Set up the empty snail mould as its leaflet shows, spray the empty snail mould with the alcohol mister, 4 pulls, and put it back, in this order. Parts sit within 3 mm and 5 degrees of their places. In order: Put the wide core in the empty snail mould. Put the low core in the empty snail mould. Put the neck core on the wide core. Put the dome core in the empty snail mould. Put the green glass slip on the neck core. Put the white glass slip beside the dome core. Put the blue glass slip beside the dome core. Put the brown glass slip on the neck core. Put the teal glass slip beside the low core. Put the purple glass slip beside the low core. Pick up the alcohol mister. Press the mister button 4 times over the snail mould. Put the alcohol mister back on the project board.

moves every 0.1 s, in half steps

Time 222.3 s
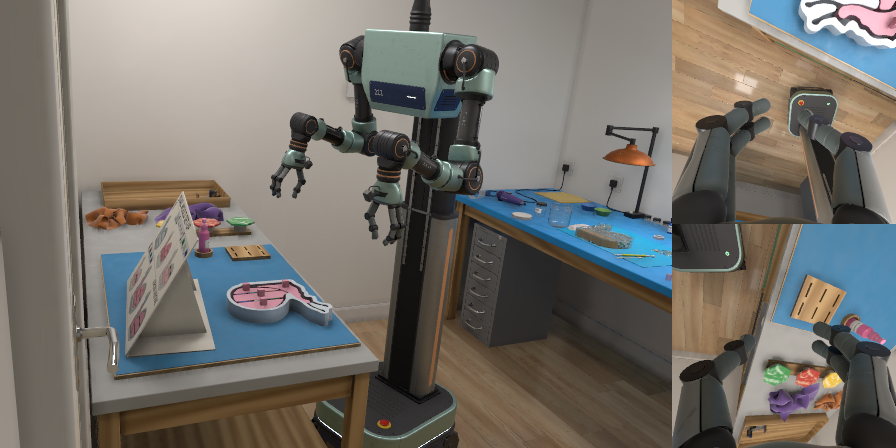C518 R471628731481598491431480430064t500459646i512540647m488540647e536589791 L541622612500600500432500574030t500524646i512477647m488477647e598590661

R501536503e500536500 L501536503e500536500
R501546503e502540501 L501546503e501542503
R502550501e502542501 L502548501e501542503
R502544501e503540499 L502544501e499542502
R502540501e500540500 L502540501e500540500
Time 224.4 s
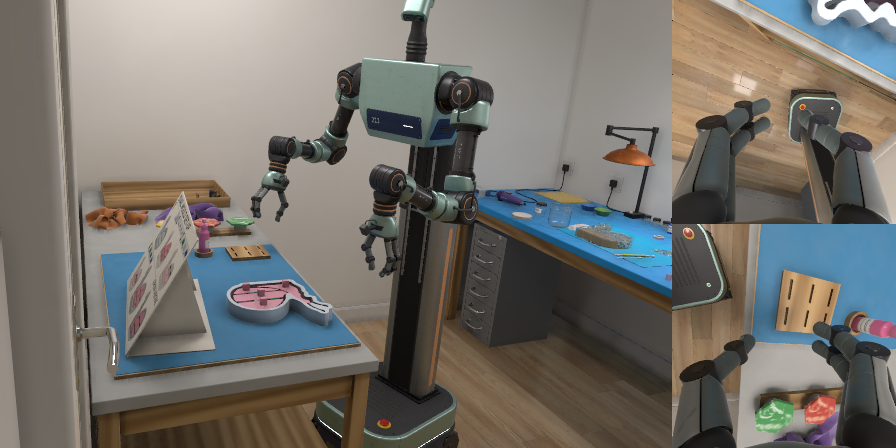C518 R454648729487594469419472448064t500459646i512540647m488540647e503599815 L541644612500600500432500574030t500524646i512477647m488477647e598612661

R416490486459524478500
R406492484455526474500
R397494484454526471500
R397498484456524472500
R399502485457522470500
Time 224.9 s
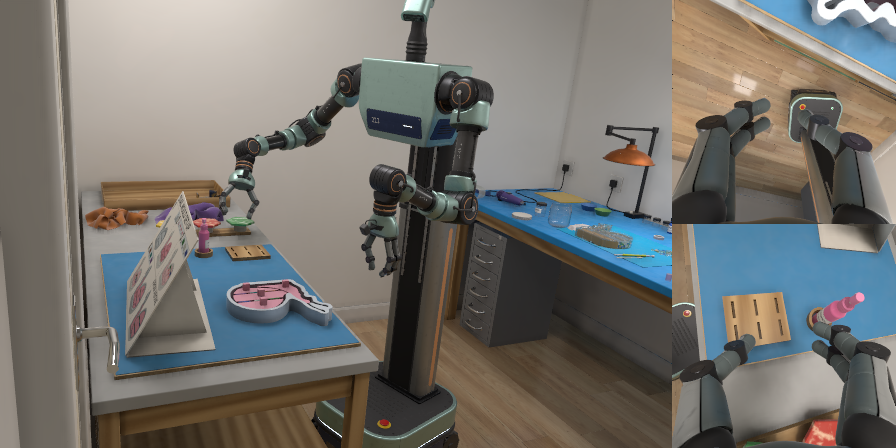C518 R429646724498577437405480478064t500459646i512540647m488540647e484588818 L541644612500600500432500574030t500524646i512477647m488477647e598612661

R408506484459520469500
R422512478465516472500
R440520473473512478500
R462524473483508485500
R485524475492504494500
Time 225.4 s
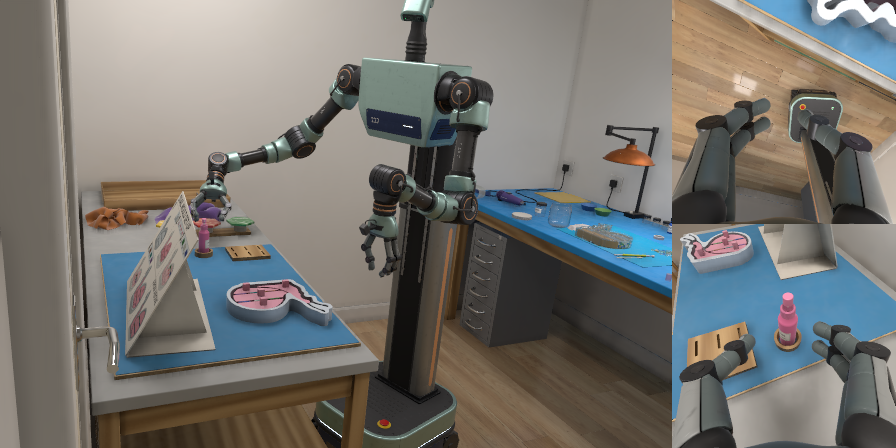C518 R409650717504555417400499494064t500459646i512540647m488540647e477596797 L541644612500600500432500574030t500524646i512477647m488477647e598612661

R498518481496502498500
R503510488
R503504495
hold
hold
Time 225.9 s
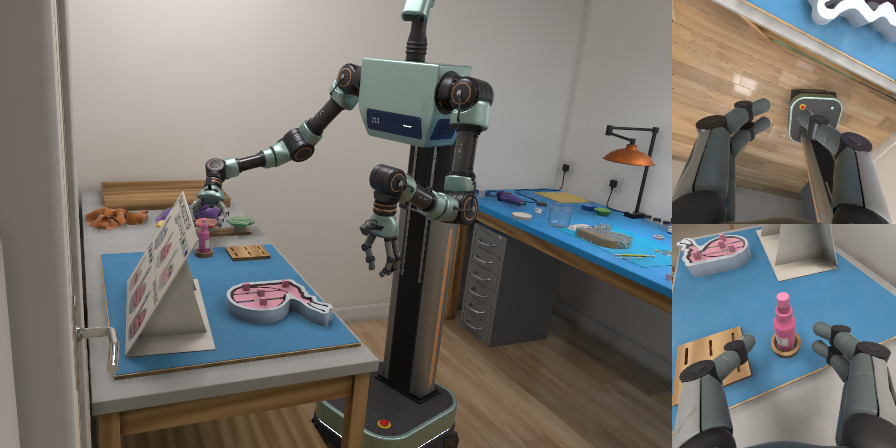C518 R408653714504554416400500495064t500459646i512540647m488540647e476597792 L541644612500600500432500574030t500524646i512477647m488477647e598612661

hold
hold
R504504497t500505500i500495500m500495500
R503510490
R501520480502502501500t500505500i500495500m500495500
R502528472t500505500i500495500m500495500
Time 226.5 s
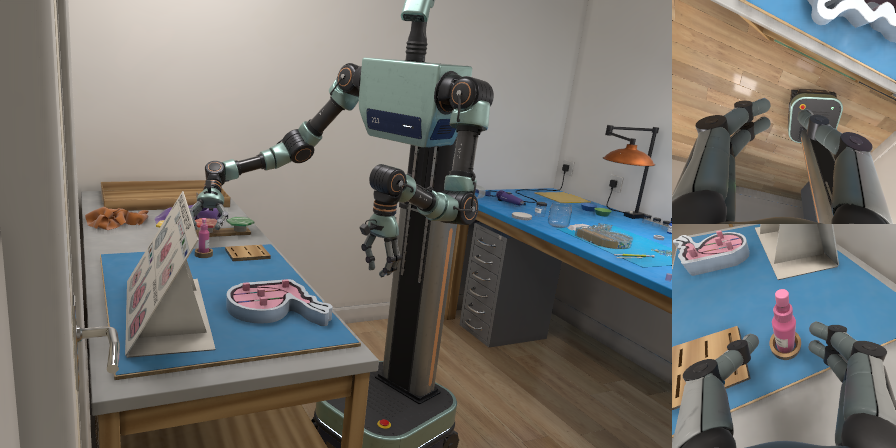C518 R408655713504554416400500495056t500463646i512536647m488536647e476598789 L541644612500600500432500574030t500524646i512477647m488477647e598612661

R504530469t500505500i500495500m500494500
R504530469t500505500i500495500m500494500
R503522475t500505500i500495500m500494500
R503512484t500506500i500495500m500494500
R503504495t500506500i500495500m500494500
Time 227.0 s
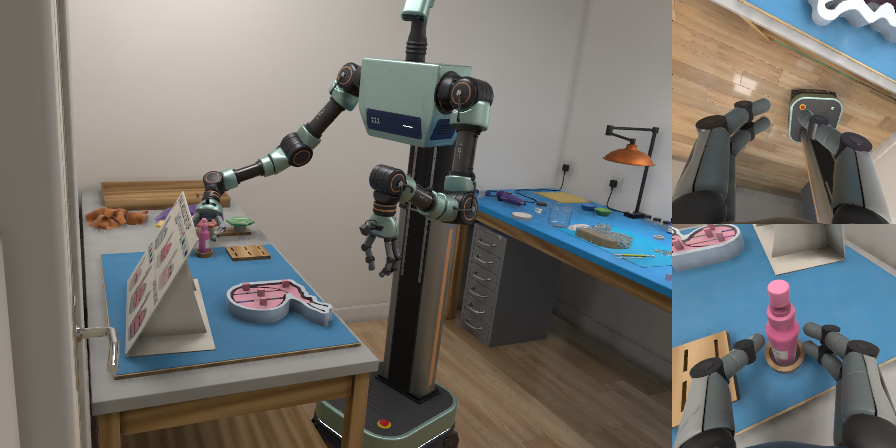C518 R409663705503555416400500496040t500471646i512528647m488527647e475600780 L541644612500600500432500574030t500524646i512477647m488477647e598612661

R503500499t500506500i500495500m500494500
Rt500506500i500495500m500494500
Rt500506500i500495500m500494500
Rt500501500i500495500m500498500
Rt500506498i500496499m500495498 L500498500
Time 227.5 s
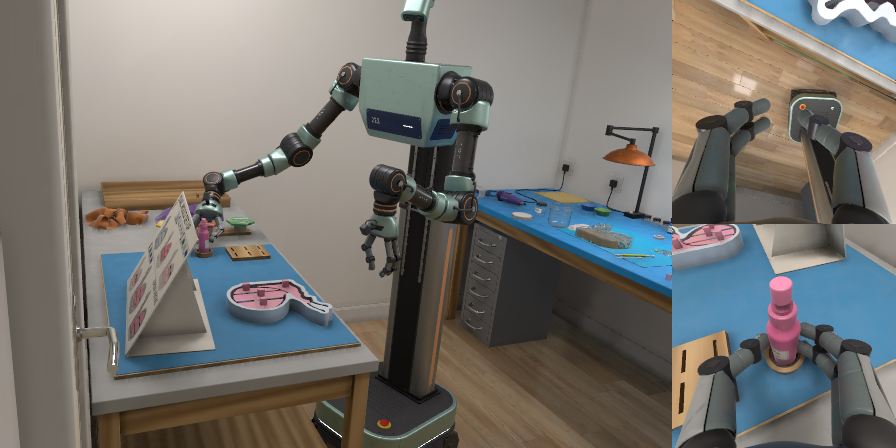C518 R409663704503555416400500496029t500476646i512523647m488522648e475600779 L541644612500600500432500574030t500524646i512477647m488477647e598612661

Rt500516494i500490496m500487495 L488496501501506503500
Rt500525489i500483494m500481493 L473490505501512507500
R502492501t500527488i500481493m500479492 L447484508503522512500
R502482501 L424478510503532517500
R502470501 L401474512503542521500
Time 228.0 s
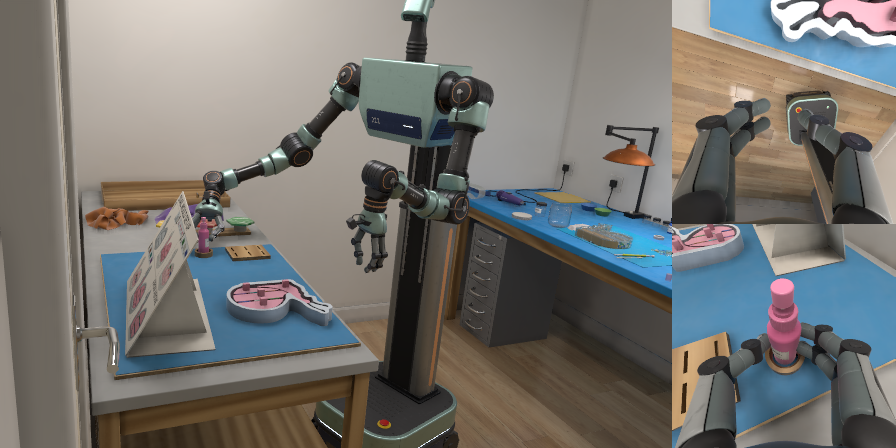C518 R409662704503555416400500496026t500478645i512522646m488521647e476600780 L530641614492600503445493583030t500524646i512477647m488477647e590611662

R503460499i500481493 L388472515500548527500
R507454490504498502500 L382474514498550528500
R514452476506496505500 L384476515495550529500
R524460450513492511500 L384478515494548531500
R535470423519486516500 L385480513492546531500
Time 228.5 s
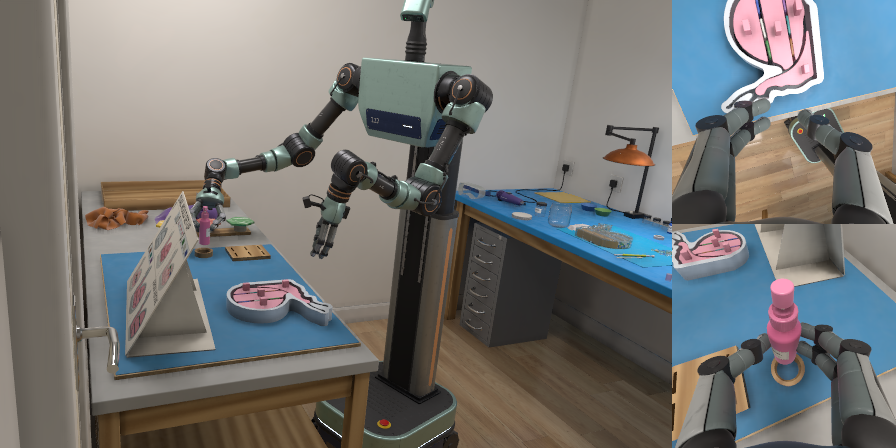C518 R411652699504560420400496492026t500479645i512522646m488521647e478601783 L497635618470595510491487599030t500524646i512477647m488477647e570606663

R543478401524482520500 L383482513489546532500
R550488386527480522500 L380484514488548534500
R551496385529478523500 L383488513486544533500
R553498381529476523500 L382490514484542534500
R550502386530476521500 L393494515483538532500
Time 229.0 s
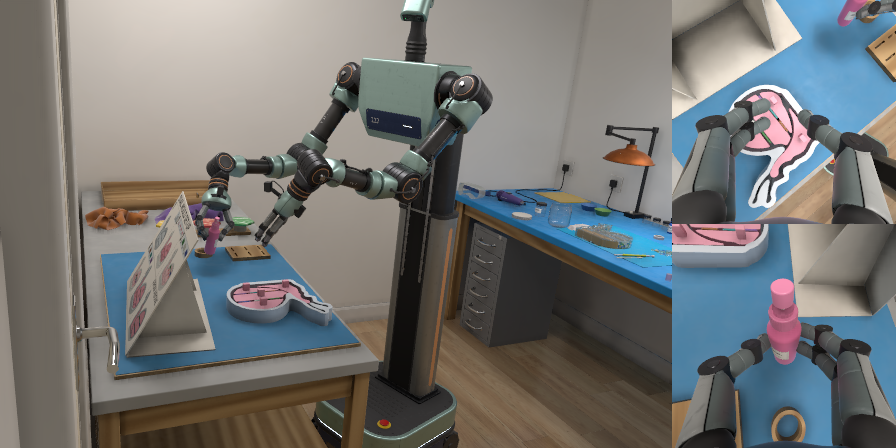C518 R423650669504578438406481471026t500479645i512522646m488521647e484604755 L463631622449585517535503594030t500524646i512477647m488477647e555596661

R549506388529476518500 L404500516483534530500
R547508398526478515500 L424508515486524524500
R542510413523480513500 L447514514490514515500
R528508442517486510500 L472514511494506508500
R518504467510492507500 L489508508
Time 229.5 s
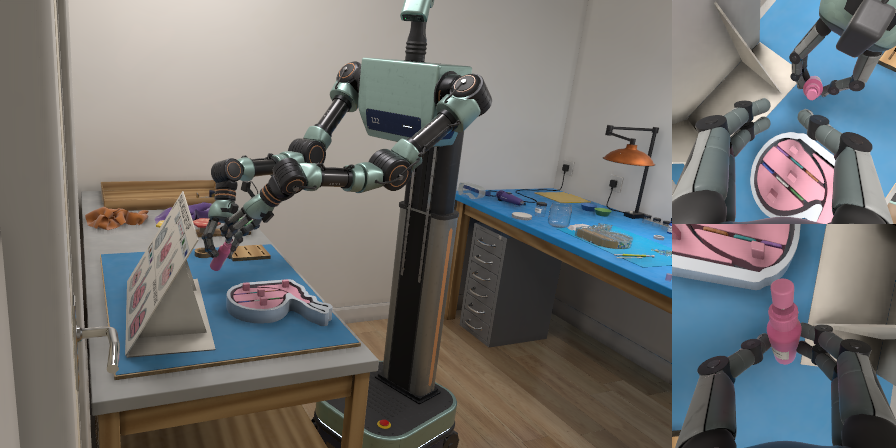C518 R434653644503591458417479449026t500479645i512522646m488521647e487592727 L444634626439577519552520583030t500524646i512477647m488477647e547587659

R511500487504496502500 L499504506
hold
hold
hold
hold
hold
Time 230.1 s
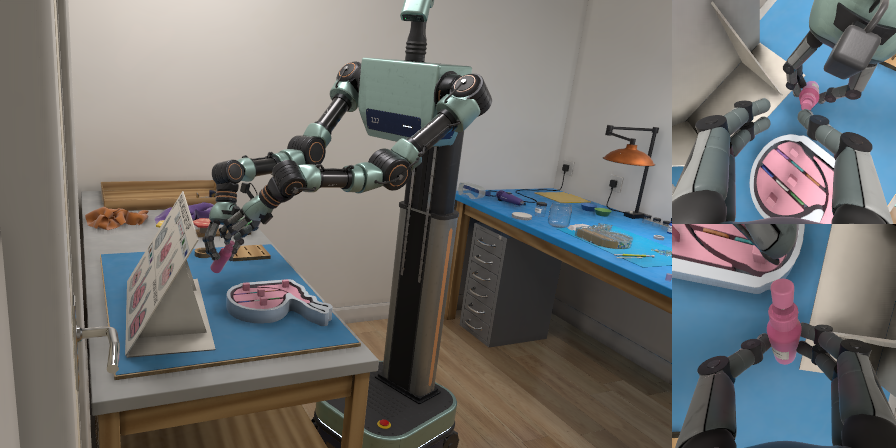C518 R435654642503591459418479447026t500479645i512522646m488521647e486590725 L443635626438576519551521583030t500524646i512477647m488477647e547587659

hold
L504496502
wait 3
L498502508
L492508512
L490510511
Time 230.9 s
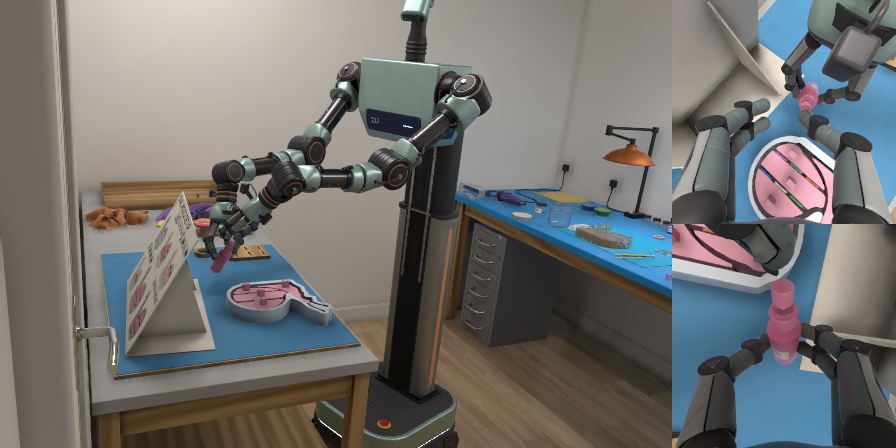C518 R435654642503591459418479447026t500479645i512522646m488521647e486590725 L443635627438576519551520583030t500524646i512477647m488477647e546587659

L493512510
L493514510
L493516510
hold
hold
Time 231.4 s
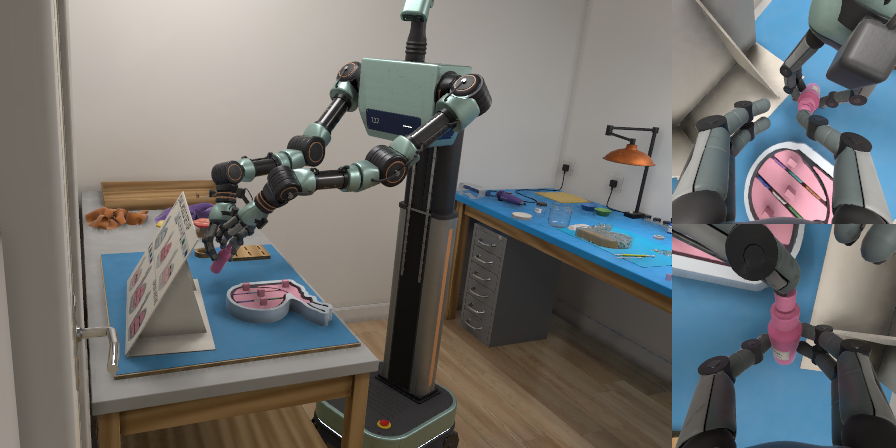C518 R434655643503592460418480447026t500479645i512522647m488521647e486590725 L440639629438576519551521583028t500522645i512477647m488477647e545585659

R506490496499498502500t500524489i500479492 L505494503t500502501
L510486498t500503501
L513482495
L512484494
L509488495
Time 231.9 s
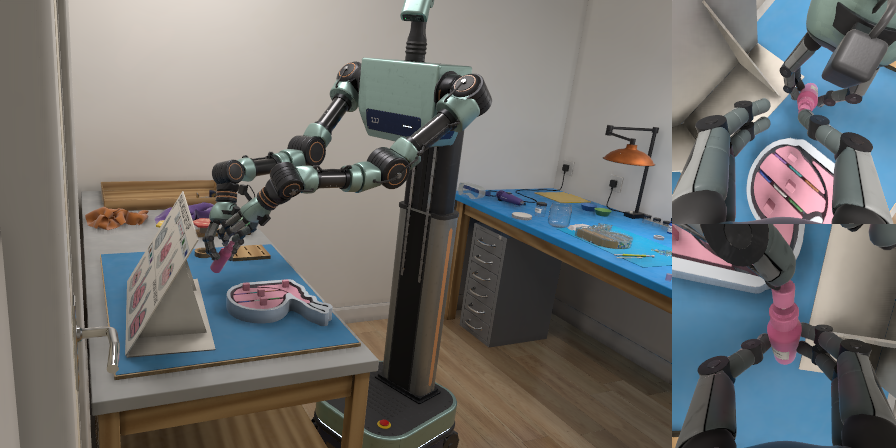C518 R435654642503592460418479446026t500479645i512522646m488521647e487590724 L442636628438576519551521583031t500525646i512477647m488477647e546587659

Lt500499500
hold
hold
L498504504
L492512507
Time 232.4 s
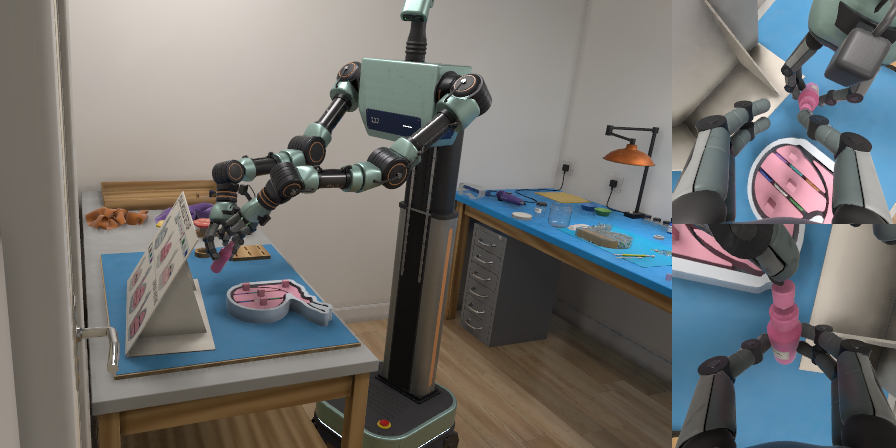C518 R435654642503591460418479446026t500479645i512522646m488521647e487590724 L442637628438576519551521583030t500524646i512477647m488477647e546587659

L491514509
L493514510
L496510509t500501500
hold
L506494501t500503501
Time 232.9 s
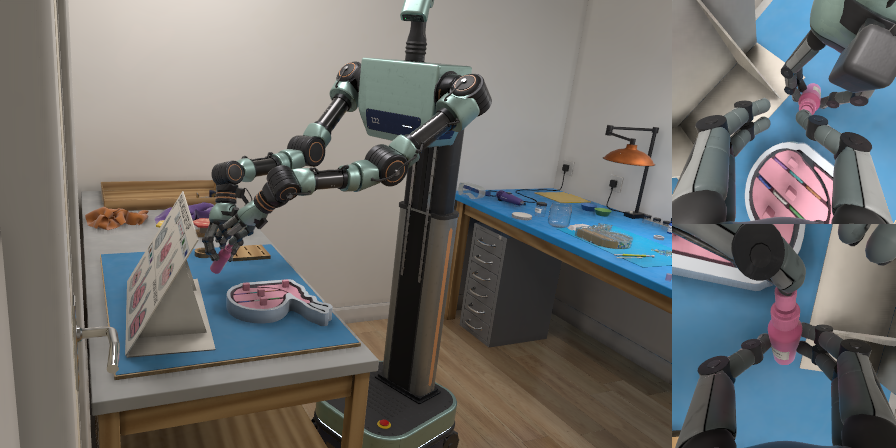C518 R434655643503592460418479447026t500479645i512522647m488521647e486590725 L440639629438576519552521583028t500522645i512477647m488477647e545585658

L512486497
L513482495t500504501
L511484496
L508488497t500501500
Lt500499500
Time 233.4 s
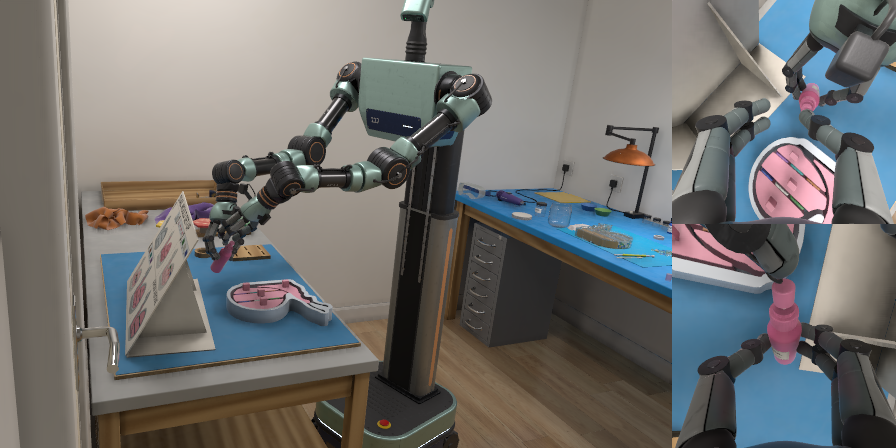C518 R435654642503591460418479446026t500479645i512522646m488521647e487590724 L442635627438576519551521583031t500526646i512477647m488477647e546586659

hold
hold
L498504504
L494512508
L493516510
L495514511
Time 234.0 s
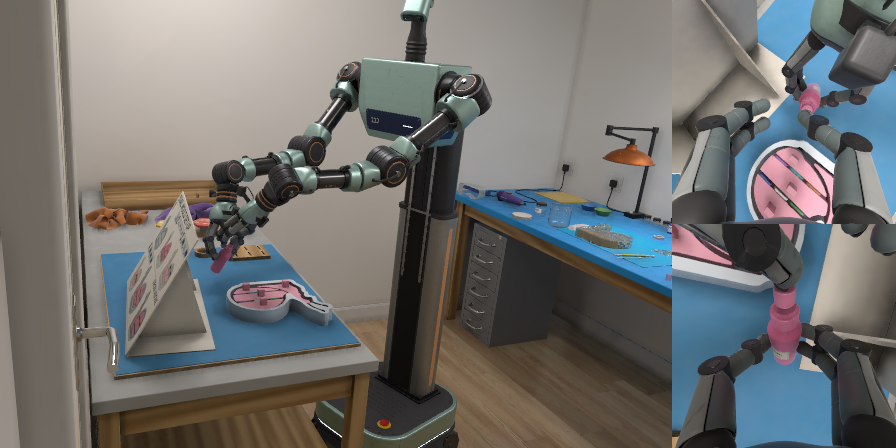C518 R434654642503592460418479446026t500479645i512522647m488521647e486590725 L441638628438576519551521583029t500524645i512477647m488477647e545585658

L497508510
L502502505
L506494501
L511486496t500502501
L512482494
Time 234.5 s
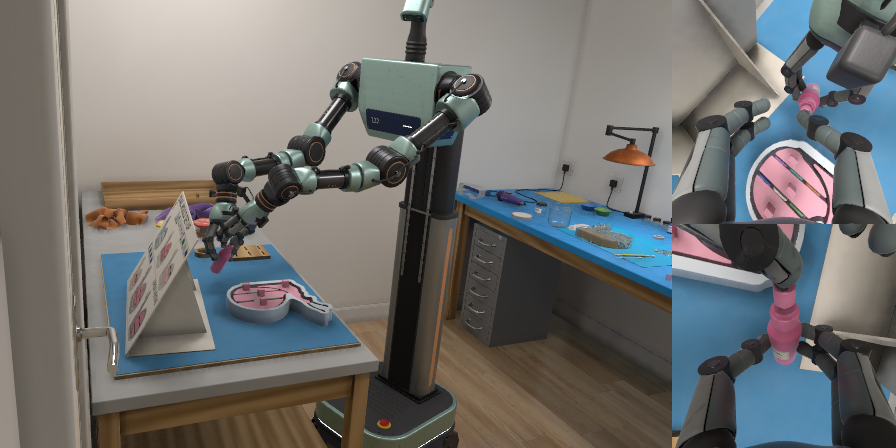C518 R434654642503592460418479447026t500479645i512522647m488521647e486590724 L441638628438576519552520583029t500523645i512477647m488477647e545586658

L512482494t500502501
L508488497
Lt500500499
Lt500499500
Lt500499500
L502498501
L497504505
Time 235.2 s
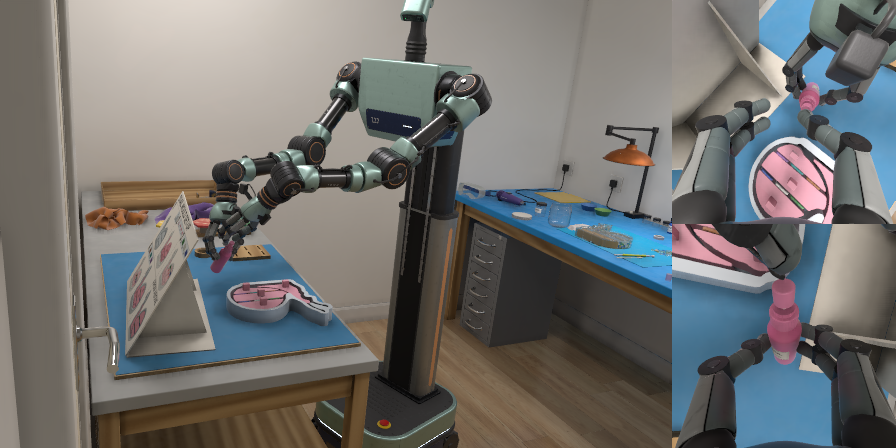C518 R435654642503591460418479446026t500479645i512522647m488521647e487590724 L442635627438576519551521583030t500524646i512477647m488477647e546586659

L493512510
L492516512
L495514511
L496510509t500501500
L500502504
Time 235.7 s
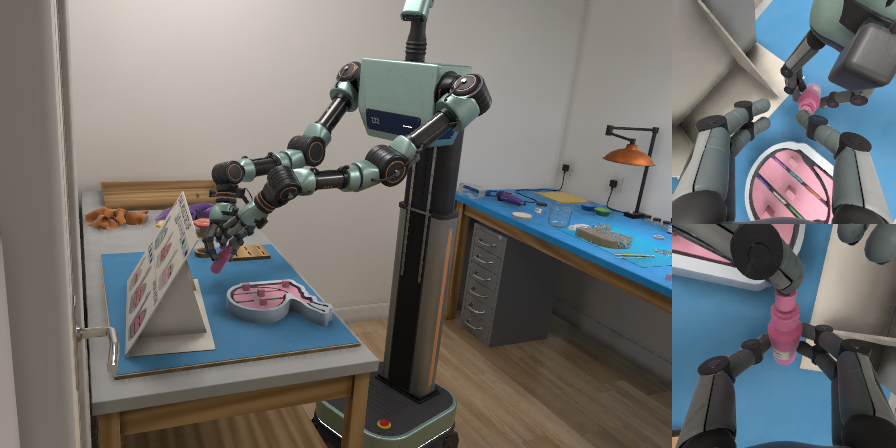C518 R434655643503592460418479447026t500479645i512522647m488521647e486590725 L440639629438576519551521583028t500522645i512477647m488477647e545585658

L506492501t500503501
L512486497
L512484494
L512484494t500503501
L508488497t500501500
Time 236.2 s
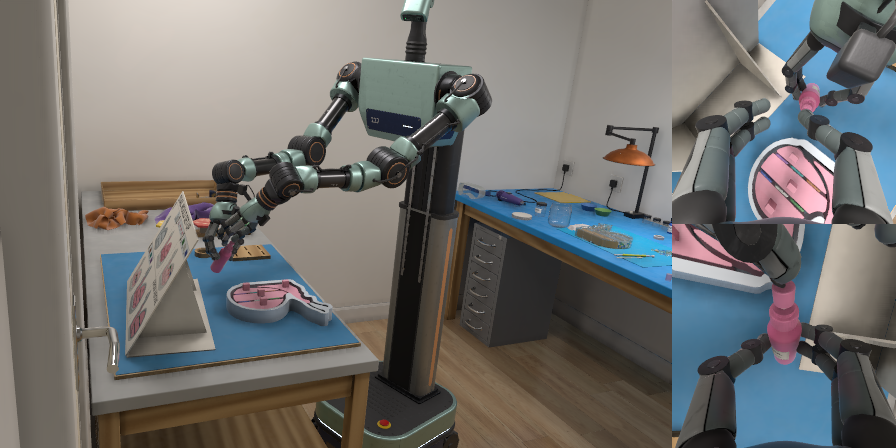C518 R435654642503591460418479446026t500479645i512522646m488521647e487590724 L442636627438576519551521583031t500525646i512477647m488477647e546586658

Lt500499500
hold
hold
R498494514496504498500 L504492500
R490492531493508497500 L509486495
R480490555487512494500 L517476493
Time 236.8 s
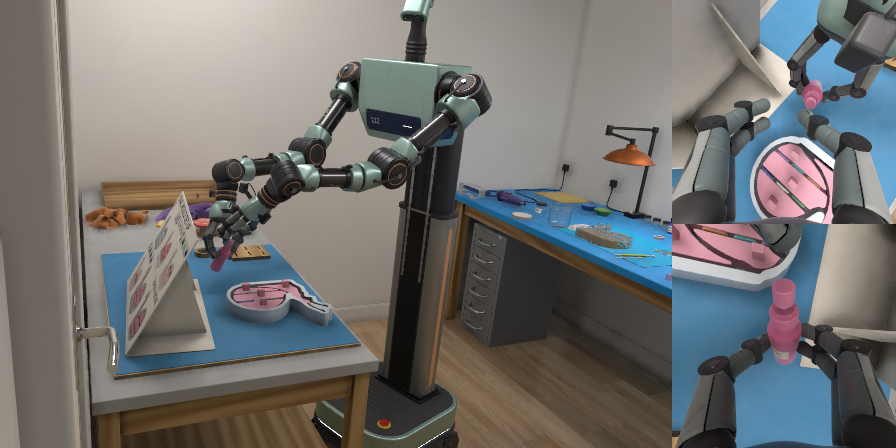C518 R433653645503590457416479449026t500479645i512522646m488521647e487593728 L443634626438576519551521583030t500524646i512477647m488477647e546587658

R470486577482516491500 L522468491
R461486599477520489500 L529466490
R457486608474522485500 L538470490
R455490612473524483500 L545474490
R453494617471524482500 L552478489
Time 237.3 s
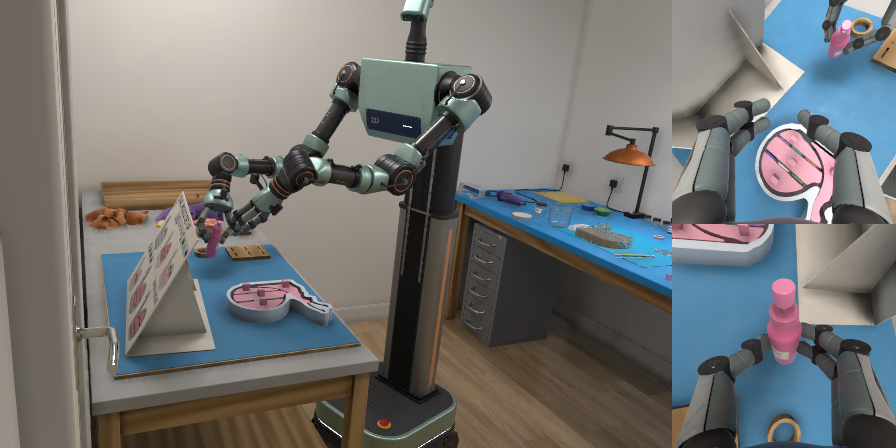C518 R423650670502579439406480471026t500479645i512522646m488521647e484604755 L451627623438576519551521583030t500524646i512477647m488477647e551592659

R455500616472522480500 L554480493
R456504614472520480500 L556482494
R460508601474518481500t500524490i500479491 L554482495
R464514589477514482500 L553482492
R473520565482510487500 L554484490
